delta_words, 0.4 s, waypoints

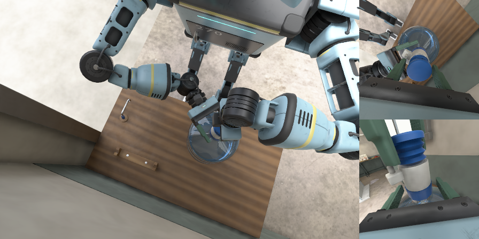R 137 733 132, 53 13 -84, -84 -2 -54, 84. L 136 650 134, 0 100 -1, 0 -1 -100, 66. Base. Camera 1053, 0 97 24, 100 0 0

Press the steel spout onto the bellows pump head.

R left 24 up 3 away 34 tipaway 0 L up 30 away 1 ccw 1 B499500500
